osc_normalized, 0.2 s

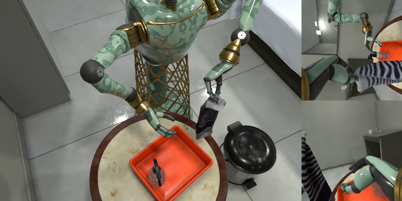R 378 -152 751, 38 78 -50, 91 -41 4, 42, tips 13 12 105, 18 67 106, 3 67 105. L 417 -22 914, 59 -14 -80, 4 99 -15, 0, tips 12 -32 105, 17 -42 105, 4 -39 106. Camera 768 -386 1607, -52 20 -83, 42 91 -4

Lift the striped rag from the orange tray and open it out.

[0.000, 0.000, 0.000, 0.000, 0.000, 0.000, -0.04, 0.000, 0.000, 0.000, 0.000, 0.000, 0.000, 0.000, 0.000, 0.000, -0.019, 0.086, 0.269, -0.006, -0.063, -0.100, 1.00, 0.000, 0.000, 0.000, 0.000, 0.000, 0.000, 0.000, 0.000, 0.000]
